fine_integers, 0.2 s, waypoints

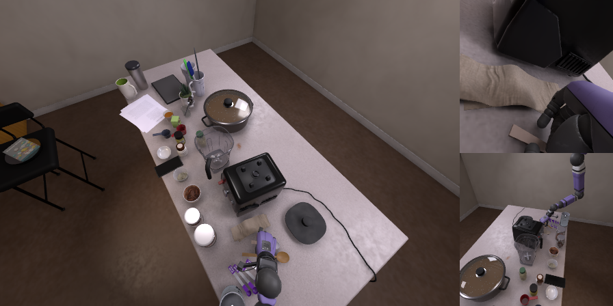R 258 -158 -1, 3 -2 -100, 83 -56 4, 7, tips 18 29 104, 18 67 105, 6 37 87, -9 31 78, -18 32 71. Base. Camera 263 -24 842, 47 -18 -86, -36 -93 0
25788,-15831,-101,27425,14649,320,749,1809,2909,10435,1761,6664,10537,648,3652,8678,-876,3123,7845,-1836,3179,7060,0,0,0

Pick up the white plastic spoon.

25786,-15828,-371,27422,14647,323,755,1705,2911,10435,1736,6680,10541,644,3589,8641,-880,3111,7840,-1798,3203,7114,-1,8,-5
